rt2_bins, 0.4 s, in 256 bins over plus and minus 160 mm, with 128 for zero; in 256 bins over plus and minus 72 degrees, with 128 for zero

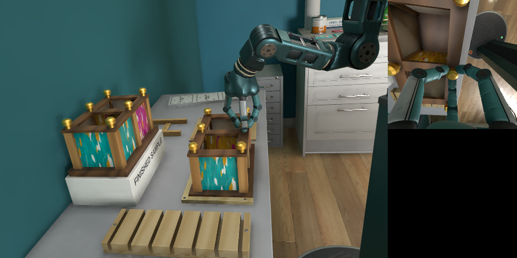R 178 328 154, 0 0 -100, -84 -54 1, 18, tips 0 -17 152, 14 8 152, -16 9 151. Base. Camera -560 735 525, 86 -30 -40, -37 -92 -11

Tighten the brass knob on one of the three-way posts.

0 129 128 128 128 128 65 249 128 128 128 128 128 128 128 128 128 128 128 128
